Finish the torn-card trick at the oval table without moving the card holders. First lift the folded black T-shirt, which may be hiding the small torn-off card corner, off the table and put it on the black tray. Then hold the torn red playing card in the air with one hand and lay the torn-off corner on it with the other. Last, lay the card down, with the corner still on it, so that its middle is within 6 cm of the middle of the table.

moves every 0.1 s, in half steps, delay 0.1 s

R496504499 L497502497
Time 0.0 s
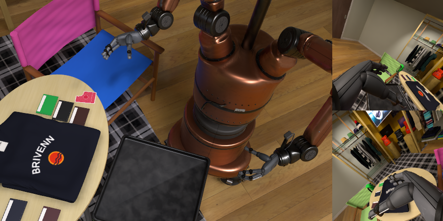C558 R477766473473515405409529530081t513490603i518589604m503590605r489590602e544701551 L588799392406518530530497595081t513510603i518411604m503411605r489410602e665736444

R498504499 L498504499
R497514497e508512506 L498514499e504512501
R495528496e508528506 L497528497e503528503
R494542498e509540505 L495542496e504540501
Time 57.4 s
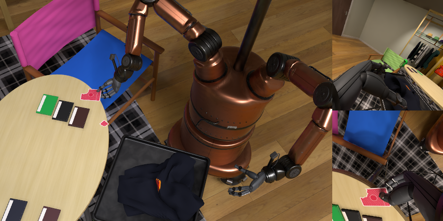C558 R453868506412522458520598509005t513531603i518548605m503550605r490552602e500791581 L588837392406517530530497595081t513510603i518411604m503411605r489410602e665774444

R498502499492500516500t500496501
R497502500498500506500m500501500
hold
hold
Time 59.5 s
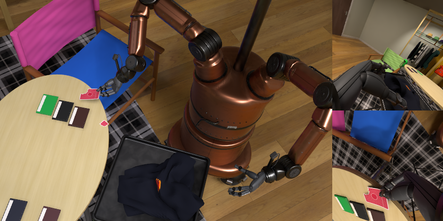C558 R452866506411514457513599506000t513533606i518543606m504542607r490538602e502793583 L588837392406517530530497595081t513510603i518411604m503411605r489410602e665774444

R475468479499496502500
R462474468497492503500e497484485
R452480457497490503500e488494480
R448484454498490506500
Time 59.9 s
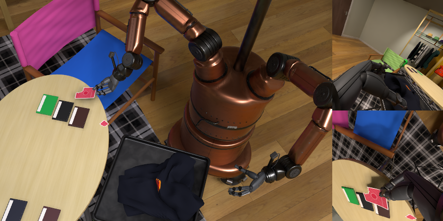C558 R447859502412513455511599506000t513533606i518543606m503541607r490538602e501789580 L588837392406517530530497595081t513510603i518411604m503411605r489410602e665774444

R446486452498490506500
R446488452496490505500
R455490460497490503500
R469494472500492503500
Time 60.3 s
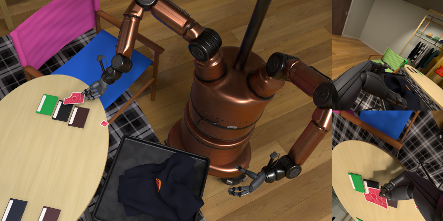C558 R435855490416508447507600504000t513533606i518543606m503541607r490538602e496790572 L588837392406517530530497595081t513510603i518411604m503411605r489410602e665773444

R483498486
hold
hold
hold
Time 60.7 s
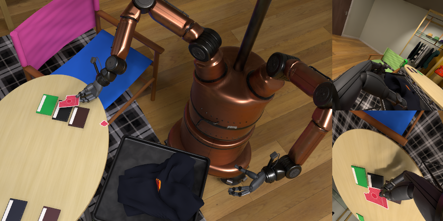C558 R433854488417507445506600504000t513533606i518543606m503541607r490538602e495790570 L588837392406517530530497595081t513510603i518411604m503411605r489410602e665773444

Lm500501500
Li498500500m500513500r500507501
Li497500500m500540488r500532497
Li496500500m501547471r501553476
Li497500500m502537460r502548460
Li498500500m502517468r502526458
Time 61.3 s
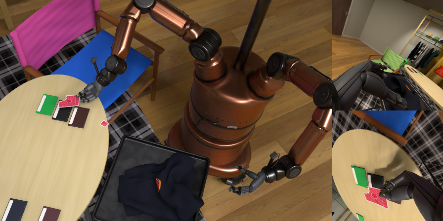C558 R433854488417507445506600504000t513533606i518543606m503541607r490538602e495790570 L588837392406517530530497595065t513510603i514411604m504454587r491453592e665773444

R497502497 Lr501506474
Lr501499490
Lm500500498r500499496
Lt518486501i505502501m500500499
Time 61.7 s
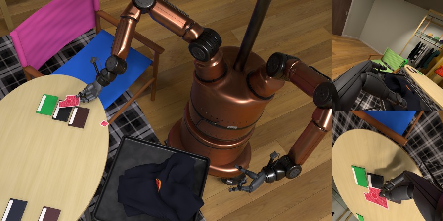C558 R433854487417507445506600504000t513533606i518543606m503541607r490538602e495790570 L588837392406517530530497595061t513511603i513411604m505463563r492466557e665773444

Lt522481500i505511503
Lt521482499i505520504
Lt514490497i502520503
Lt511496497i500520501
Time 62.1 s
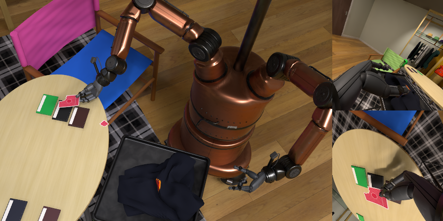C558 R433854487417507445506600504000t513533606i518543606m503541607r490538602e495790570 L588837392406517530530497595037t534493604i518425607m505463563r492466556e665773444

Lt509498497i499520498
Lt509499497i499519497
Lt509499497
Lt511499496
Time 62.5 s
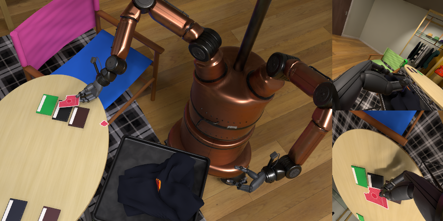C558 R433854487417507445506600504000t513533606i518543606m503541607r490538602e495790570 L588837392406517530530497595022t546490600i518449606m505463563r492466556e665773444

Lt512499495
Lt512498493
Lt512497492
Lt512497492
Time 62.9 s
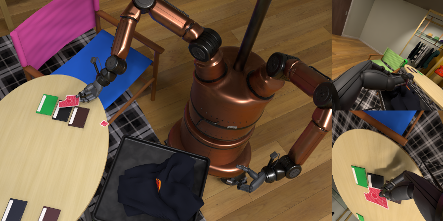C558 R433854487417507445506600504000t513533606i518543606m503541607r490538602e495790570 L588837392406517530530497595018t560489594i518452605m505463563r492466556e665773444

Lt511497492
Lt510497492
L494504498t509497492
Lt508497492
